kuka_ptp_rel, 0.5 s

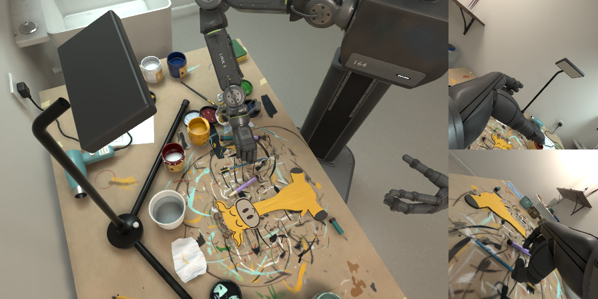R joints 1 84 -47 122 -12 -6 68, 381 -271 44, 26 14 -96, 72 64 29, 12, tips 14 21 90, 14 56 92, 5 36 63, -8 34 56, -18 33 50. L joints 49 49 -44 115 104 -26 52, 495 36 396, -21 -97 -9, -97 22 -11, 81, tips 13 10 103, 18 -89 104, 3 -89 105, -11 -90 102, -24 -88 86. Torso joints 715. Camera 857 -205 917, -47 -15 -87, -37 93 4

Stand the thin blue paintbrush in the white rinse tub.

R: PTP_REL {A1 31.59, A2 -4.13, A3 -28.37, A4 -2.66, A5 46.83, A6 -11.76, A7 -40.55}
R: GRIP(9.3)
R: SET_thumb({thumb_x -0.1, thumb_y 0.5, thumb_z 0.1})
R: SET_index({index_x 0.0, index_y -1.4, index_z 0.4})
R: SET_middle({middle_x 0.3, middle_y -0.1, middle_z -1.4})
R: SET_ring({ring_x 0.3, ring_y 0.0, ring_z -1.3})
R: SET_little({little_x -0.2, little_y -1.1, little_z 0.0})
L: PTP_REL {A1 -0.03, A2 -0.02, A3 0.04, A4 -0.07, A5 0.08, A6 -0.04, A7 -0.10}
